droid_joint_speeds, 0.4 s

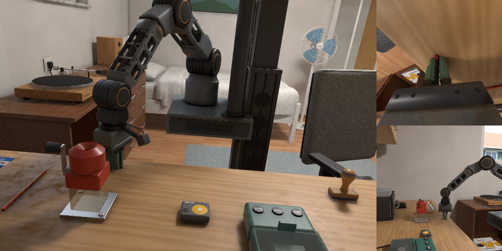R joints -65 51 84 0 46 82, 283 481 12, 0 0 -100, 30 95 0, 6. Torso joints 414. Camera 72 1139 371, 3 -94 -34, -100 -5 6

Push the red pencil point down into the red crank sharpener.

[0.00, -0.09, 0.01, 0.00, 0.08, 0.00, 1.00, 0.000]
